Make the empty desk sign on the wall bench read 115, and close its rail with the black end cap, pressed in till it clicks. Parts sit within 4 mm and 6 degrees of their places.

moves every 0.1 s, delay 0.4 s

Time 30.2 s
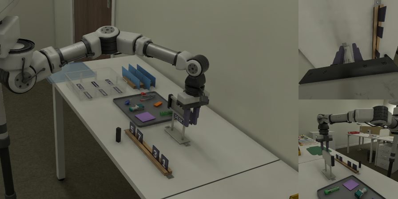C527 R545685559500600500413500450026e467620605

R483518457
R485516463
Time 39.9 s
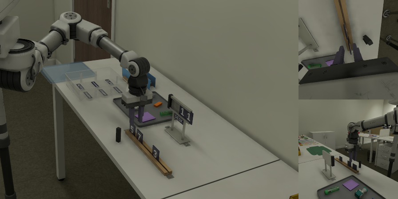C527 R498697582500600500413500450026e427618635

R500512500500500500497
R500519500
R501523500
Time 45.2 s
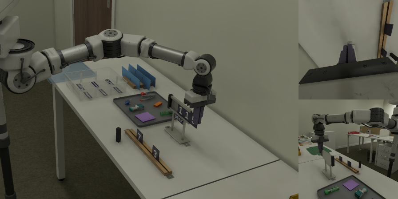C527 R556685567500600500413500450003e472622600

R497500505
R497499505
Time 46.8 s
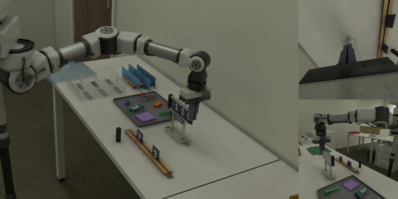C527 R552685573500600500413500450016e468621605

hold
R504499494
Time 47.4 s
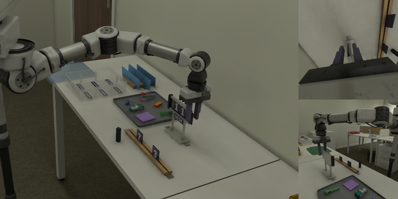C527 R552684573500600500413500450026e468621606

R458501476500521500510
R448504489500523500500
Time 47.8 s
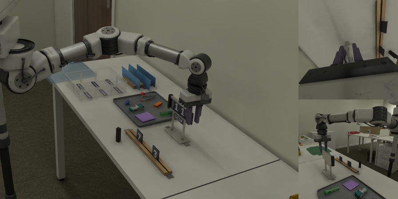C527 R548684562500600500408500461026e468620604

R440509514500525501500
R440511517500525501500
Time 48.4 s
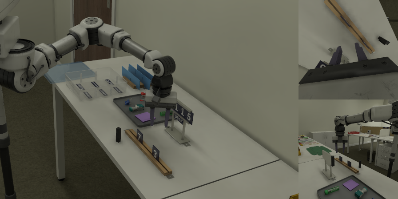C527 R514688565501600500401501511041e447618624

R456512512500518501500
R468509509500513501500
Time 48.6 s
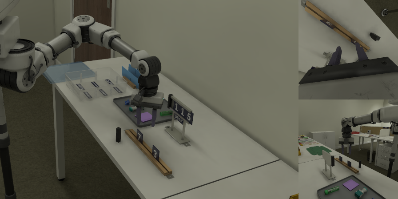C527 R503690568501600500404501528044e438618630

R479506506500509501500
R490503503500505501500
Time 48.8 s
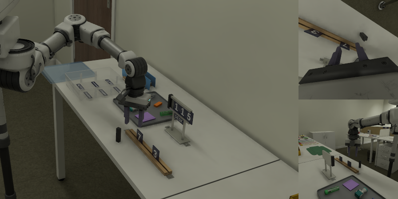C527 R492693571501600500410500543044e428620635

R496502501
hold
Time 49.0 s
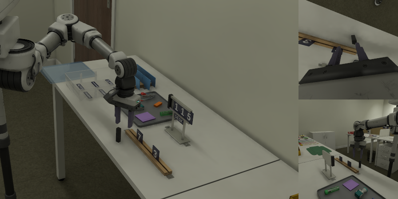C527 R486695573500600500413500550044e425620636

R500500500
hold
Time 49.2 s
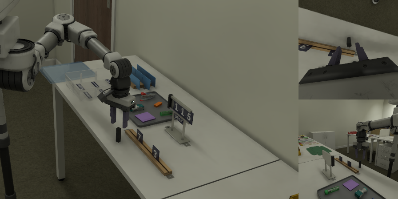C527 R482696574500600500416500555044e420621638

R500502500
R500508500500501500500
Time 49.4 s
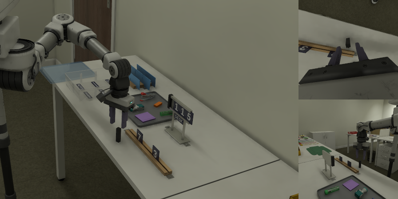C527 R482696574500600500417500555044e420621638

R500516500500502500496
R501523501500503500500
R501527501499503500493
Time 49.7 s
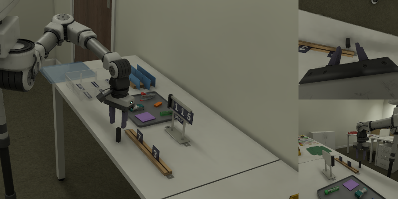C527 R482696574500600500417500555044e420621638

R501529500499503500500
R500525500500503500495
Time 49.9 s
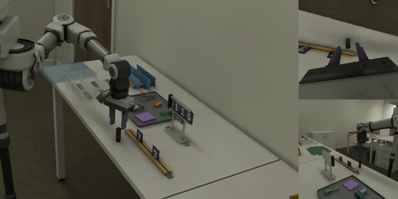C527 R482699574500600500417500556044e420622638

R500519500e503514501
R500512500500501499500
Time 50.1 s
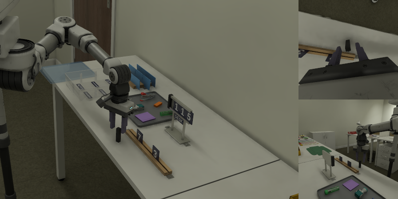C527 R482704575499600499419500558042e421625638

R500506500
hold
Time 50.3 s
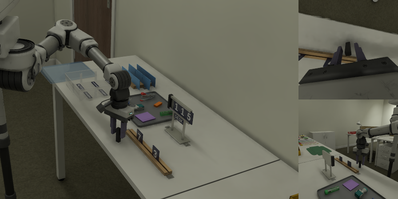C527 R482709574499600499420500559037e422627638

hold
R500500500500500500464
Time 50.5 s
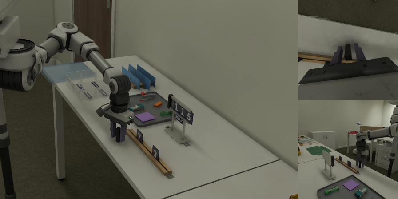C527 R482713574500600499420500561037e422631639

hold
hold
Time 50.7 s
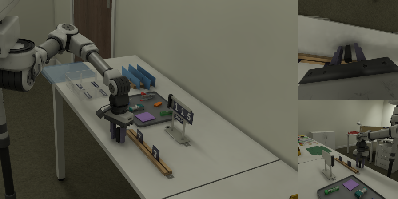C527 R482713574500600499420501561037e422631639

hold
hold
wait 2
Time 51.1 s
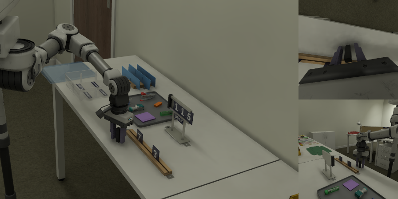C527 R482713574500600499420501561024e422631639

hold
R500493500
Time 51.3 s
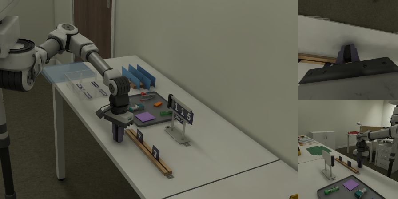C527 R482713574500600499420501561015e422631639

R500485500
R499473500500495500500
R501464500500489500500
R508457499500483500500
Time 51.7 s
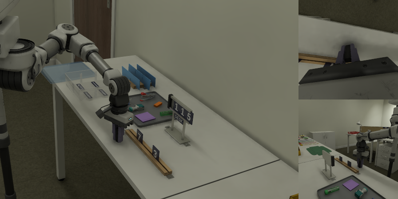C527 R482713574500600499420501561015e422631639

R518457497500479501500
R533468494500477501500
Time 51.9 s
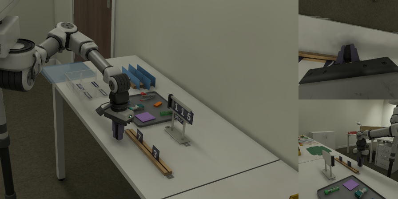C527 R482708574500600499419501559015e421628639

R545481492500478500500
R553491491500479499500
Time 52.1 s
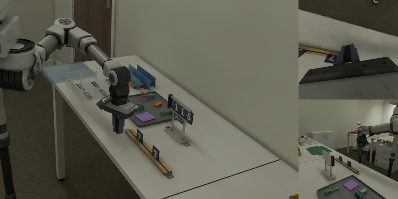C527 R483699574500600499413501549015e420623638

R555495490500480499500
R556497490500480499500
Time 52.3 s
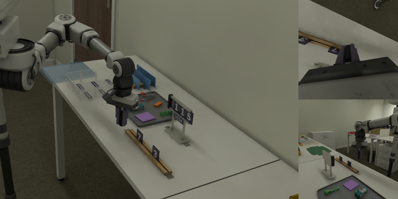C527 R489691573499600499406500535015e425619636

R556498491500480499500
R556499491500480499500
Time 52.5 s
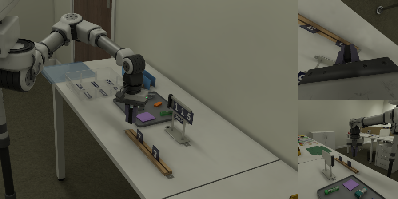C527 R499689571499600499402499521015e434618632

R556501491500480500500
R556502491500480500500
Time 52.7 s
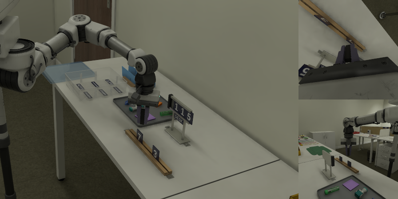C527 R511689569499600499400499507015e443619627

R556503491501480499500
R555503491501481499500
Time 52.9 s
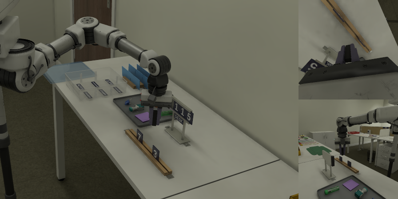C527 R522688567499600499400499492015e451619622

R553503493501481499500
R541503505500485499500
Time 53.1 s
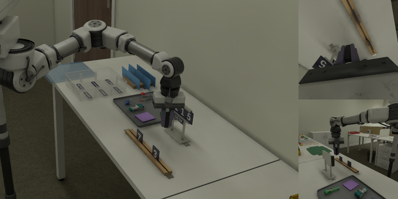C527 R533688564499600499402498478015e459621615

R525502517500490499500
R509501522501495499500
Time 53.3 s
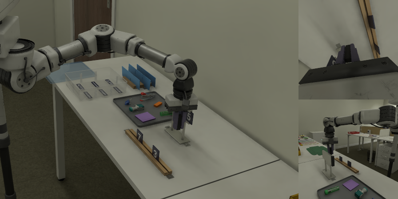C527 R541689563499600500405499468015e463621611

R499500518
R496501510
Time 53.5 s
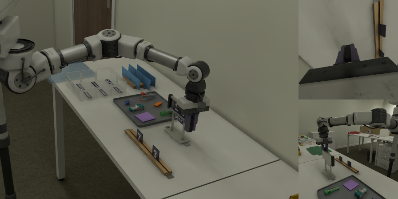C527 R553690561499600500411499454015e472624600

R498500505500500500500
hold
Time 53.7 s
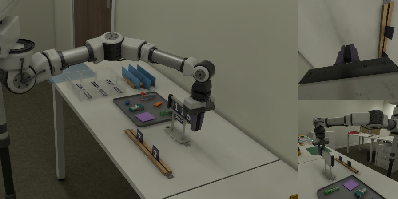C527 R556690566499600500413499451015e472625600

R500500500
hold
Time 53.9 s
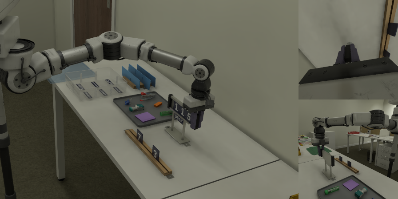C527 R555690568500600500413500450015e472625601

R499500501
R498500503
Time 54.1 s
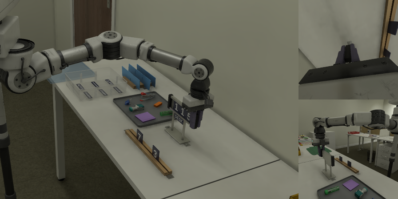C527 R555690569500600500413500450015e471625602

R497500505
R497500505
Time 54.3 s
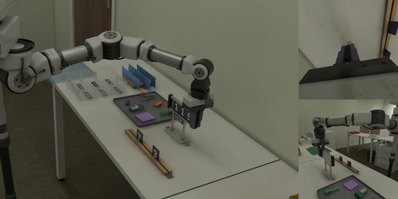C527 R555690569500600500413500450015e471625602

R497500505
R497500505
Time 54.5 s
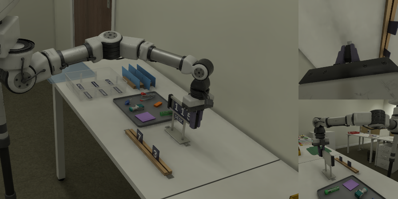C527 R555690569500600500413500450015e471625602

R497500505
R497500505
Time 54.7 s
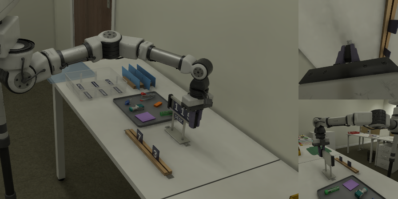C527 R554690570500600500413500450015e470624603

R498500504
R498500504
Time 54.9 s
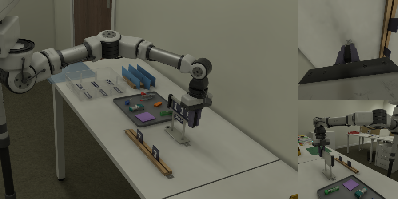C527 R553690571500600500413500450015e470624604

R497500504
R497500505
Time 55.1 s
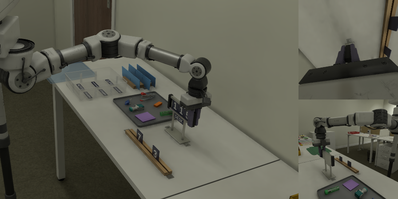C527 R553690572500600500413500450015e469624604

R497500505
R496500506
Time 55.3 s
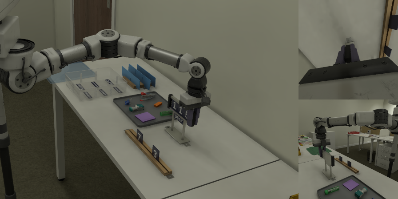C527 R553690573500600500413500450015e468624605

R495500508
R494500509
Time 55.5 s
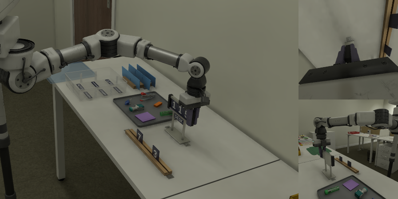C527 R552690574500600500413500450015e468624606

R494500510
R493499511
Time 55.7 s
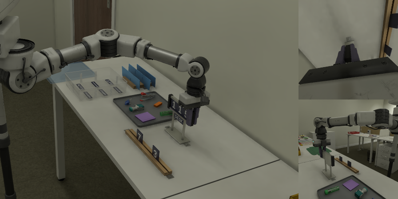C527 R552690574500600500413500451015e468624606

hold
hold
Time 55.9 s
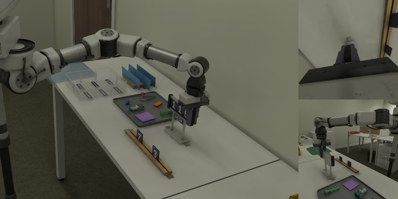C527 R552690574500600500413500451015e467624607

R495499508
R497499504
R499499500
R501499497
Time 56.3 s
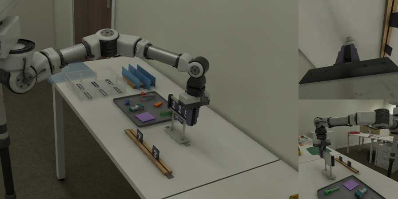C527 R552690574500600500413500451015e467624607

R501499497
hold
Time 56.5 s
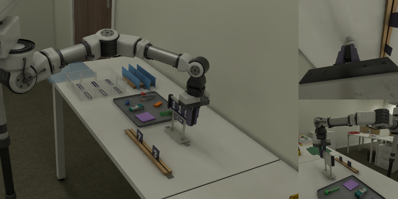C527 R552690574500600500413500451015e467624607

hold
R500499500
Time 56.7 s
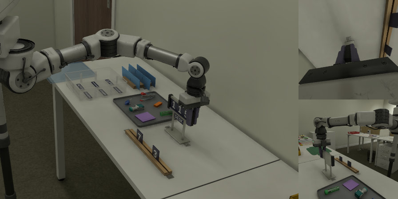C527 R552690574500600500413500450015e468624606

R500499500500500500525
R500499500
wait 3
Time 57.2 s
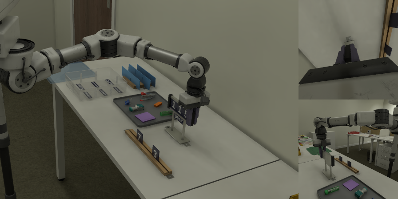C527 R552690574500600500413500451015e468624606

hold
hold
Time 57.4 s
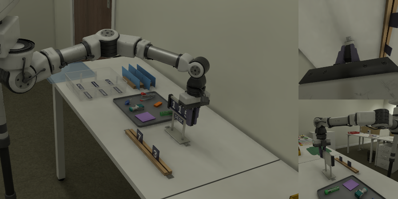C527 R552690574500600500413500451015e468624606

R503498495
R506494488500500500505
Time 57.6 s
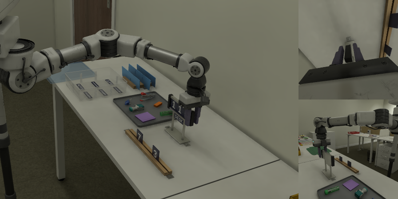C527 R552690574500600500413500451040e468624606

R509486478
R510477474500500500504
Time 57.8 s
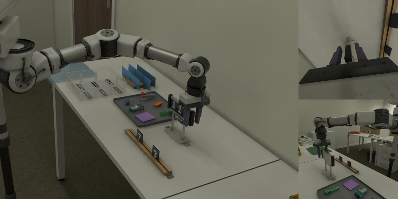C527 R552690574500600500413500451040e468624606

R506469473
R501466476
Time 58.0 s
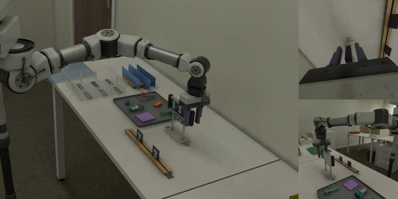C527 R553689572500600500413500451045e468624605

R499471483
R499480488
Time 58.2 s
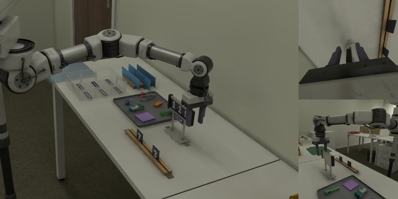C527 R554686568500600500413500451049e470623603

R500491495
R500497498
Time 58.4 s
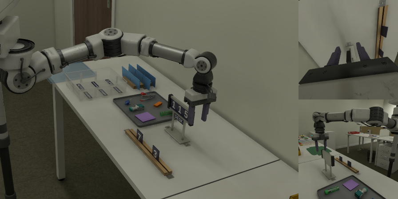C527 R555678561500600500413500451049e472619597

hold
hold
